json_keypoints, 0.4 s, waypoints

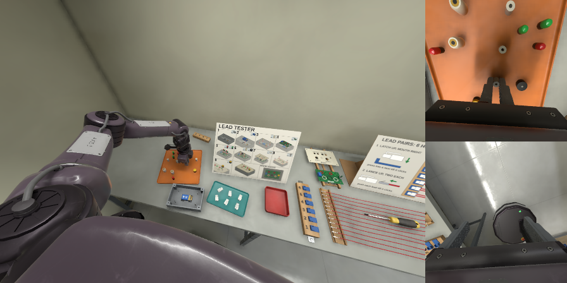R 136 -449 161, 0 0 -100, -99 12 0, 110. L 499 358 25, 0 0 -100, 96 26 0, 12. Base. Head 23 49. Camera 126 30 757, 61 26 -75, 39 -92 0
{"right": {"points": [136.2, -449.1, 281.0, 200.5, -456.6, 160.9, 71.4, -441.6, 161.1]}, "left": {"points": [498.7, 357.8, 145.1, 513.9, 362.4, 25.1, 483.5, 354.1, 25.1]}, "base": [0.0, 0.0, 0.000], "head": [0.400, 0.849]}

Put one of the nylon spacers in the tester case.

{"right": {"points": [136.1, -449.2, 281.0, 200.5, -456.5, 160.9, 71.4, -441.5, 161.1]}, "left": {"points": [496.3, 357.5, 184.2, 508.9, 361.4, 64.2, 483.8, 354.5, 64.2]}, "base": [0.0, -0.1, 0.000]}
